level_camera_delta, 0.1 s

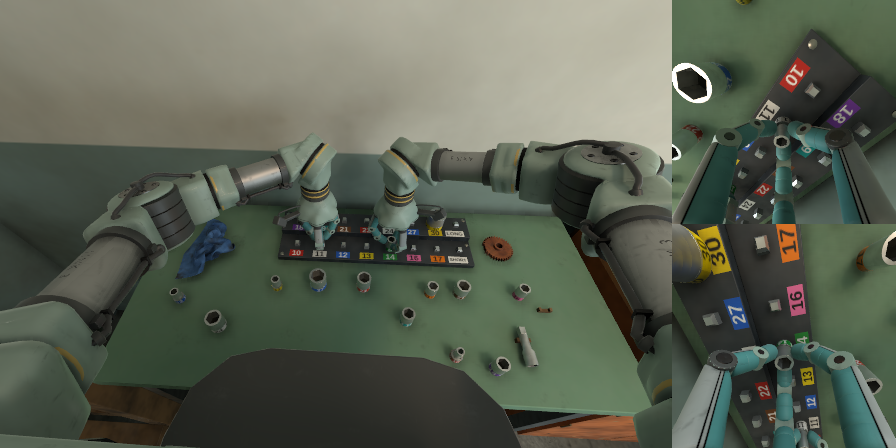R 134 597 435, 4 100 -1, -69 2 -72, 18, tips 0 -17 145, 15 9 146, -14 9 145. L -40 602 446, 2 100 -4, -89 3 46, 15, tips 0 14 146, 14 -10 147, -13 -8 146. Base. Camera 645, 0 78 63, 100 0 0

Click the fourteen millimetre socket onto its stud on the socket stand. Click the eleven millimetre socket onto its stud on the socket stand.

R501481499500500500504t500497500i503501499m498501499 L499476499500500500505t500504499i503499499m497498499 B500500500
